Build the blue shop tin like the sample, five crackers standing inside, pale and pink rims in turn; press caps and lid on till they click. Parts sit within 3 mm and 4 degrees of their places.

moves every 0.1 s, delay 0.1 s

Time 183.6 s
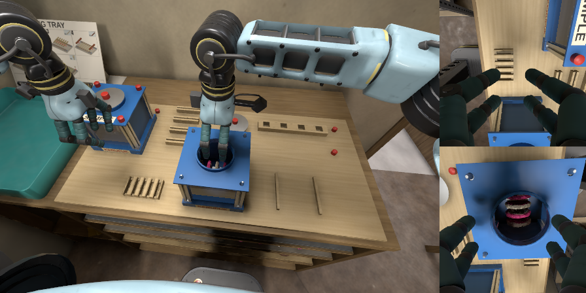C554 R501590327499600501483500401083t518451631i519551631m481549631r481449631e572534296 L430586324500600501514499599027t519522631i519478631m481478631r481522631e379543269 E507554

R548495555501523504500t500512500i500489500m500487500r500511500
R551502558502524504500t500512500i500489500m500488500r500511500
R550511557502524504500t500512500i500489500m500488500r500511500
R545528551503522503500t500505500i500488500m500494500r500511500
R537545542502518503500t500505500i500490500m500495500r500510500
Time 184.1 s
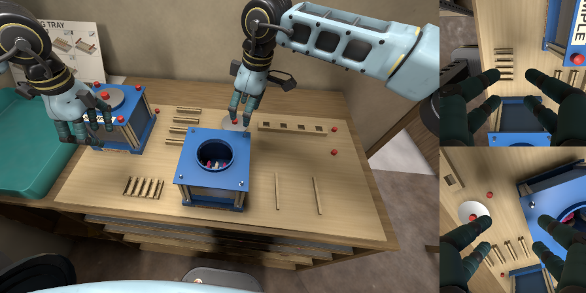C554 R519590349493600503453499412048t518470631i519535631m481531631r481465632e578536294 L430586324500600501514499599027t519522631i519478631m481478631r481522631e379543268 E507554

R526562528502513502500i500495500m500496500r500505500
R516572516t500503499i500496499r500504499
R508573506t500511497i500484496m500483496r500516496
R503568501t500501500i500498500m500499500r500502500
R501555498t500498501
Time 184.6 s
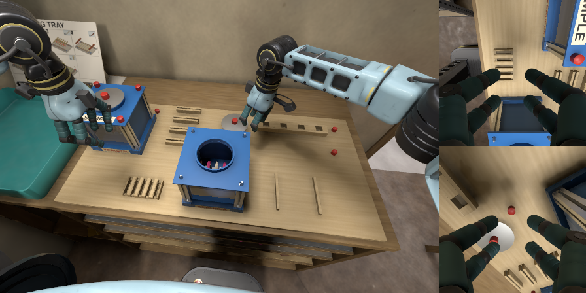C554 R528615359491600505441499420026t518478630i519521630m481520630r481479630e579548295 L430586324500600501514499599027t519522631i519478631m481478631r481522631e379543268 E507554

R500541497
R500524497
R500512498
hold
hold
